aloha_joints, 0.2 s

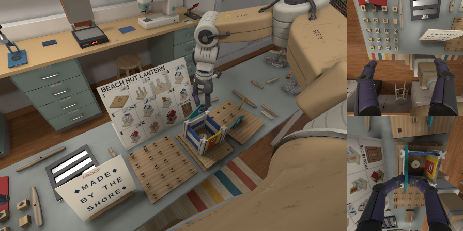R joints 102 52 -119 85 -73 10 -54, 395 -438 183, -4 0 -100, -100 7 4, 0, tips 0 -7 146, 0 10 146. L joints 121 31 -102 115 -83 25 -97, 345 222 343, 0 0 -100, 0 -100 0, 126, tips 0 75 146, 0 -74 147. Torso joints 604. Base. Head -38 48. Camera 79 -49 676, 52 -41 -75, -62 -79 0
[2.118, 0.549, -1.777, 2.015, -1.451, 0.445, -1.697, 1.00, 0.000, 0.075, 0.146, 0.000, -0.074, 0.147, 1.783, 0.909, -2.079, 1.477, -1.272, 0.180, -0.941, 0.00, 0.000, -0.007, 0.146, 0.000, 0.010, 0.146, 0.604, 0.000, 0.000, 0.000, -0.665, 0.840]

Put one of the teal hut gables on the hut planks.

[2.122, 0.549, -1.775, 2.013, -1.453, 0.449, -1.698, 1.00, 0.000, 0.075, 0.146, 0.000, -0.074, 0.147, 1.764, 0.897, -2.075, 1.478, -1.254, 0.176, -0.925, 0.00, 0.000, 0.010, 0.137, 0.000, -0.015, 0.133, 0.604, 0.000, 0.000, 0.000, -0.664, 0.840]
